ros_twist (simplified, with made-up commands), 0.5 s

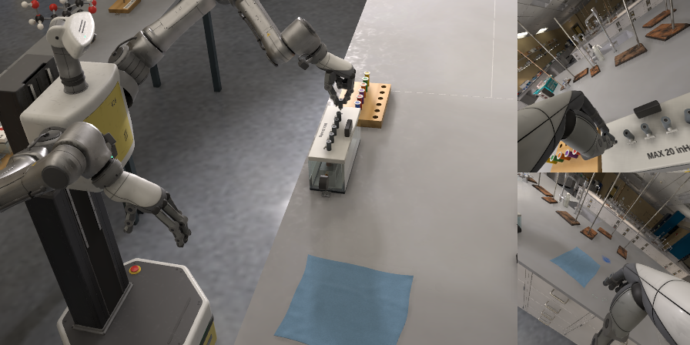R 520 -499 303, 0 0 -100, 100 0 0, 104, tips 9 -10 133, 25 112 135, 7 113 135, -11 113 131. L 749 247 168, 0 0 -100, -96 -27 0, 0, tips 17 -38 134, 17 -61 136, 7 -48 68, -11 -47 60. Base. Camera 1076 -1347 1184, -28 74 -61, 95 28 -9

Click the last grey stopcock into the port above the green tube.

right_twist: {linear: {x: 0.000, y: 0.000, z: 0.000}, angular: {x: 0.00, y: 0.00, z: 0.00}}
right_gripper: {position: 0.104}
right_thumb: {thumb_x: 0.000, thumb_y: 0.000, thumb_z: 0.000}
right_index: {index_x: 0.000, index_y: 0.000, index_z: 0.000}
right_middle: {middle_x: 0.000, middle_y: 0.000, middle_z: 0.000}
right_ring: {ring_x: 0.000, ring_y: 0.000, ring_z: 0.000}
left_twist: {linear: {x: 0.002, y: 0.003, z: -0.002}, angular: {x: 0.00, y: 0.00, z: 0.00}}
left_gripper: {position: 0.000}
left_thumb: {thumb_x: -0.002, thumb_y: 0.000, thumb_z: 0.000}
left_index: {index_x: 0.000, index_y: 0.000, index_z: 0.000}
left_middle: {middle_x: 0.000, middle_y: 0.000, middle_z: 0.000}
left_ring: {ring_x: 0.000, ring_y: 0.000, ring_z: 0.000}
cmd_vel: {linear: {x: 0.000, y: 0.000}, angular: {z: 0.000}}
